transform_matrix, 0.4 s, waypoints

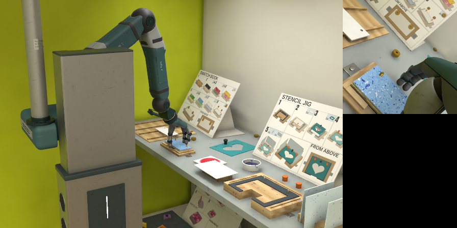R 186 -477 29, 6 1 -100, 14 -99 0, 68, tips 15 5 125, 21 88 126, 4 89 126. Base. Camera -1390 456 683, 84 -48 -27, -50 -87 0
matrix: 0.988 0.142 0.058 0.186 0.142 -0.990 0.008 -0.477 0.059 0.001 -0.998 0.029; gripper: 0.068; thumb: 0.015 0.005 0.125; index: 0.021 0.088 0.126; middle: 0.004 0.089 0.126
base: 0.000 0.000 0.000

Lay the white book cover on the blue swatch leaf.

matrix: 0.988 0.142 0.059 0.144 0.142 -0.990 0.006 -0.491 0.059 0.002 -0.998 0.060; thumb: 0.015 0.004 0.125; index: 0.021 0.089 0.126; middle: 0.004 0.089 0.125
base: -0.001 0.000 -0.001
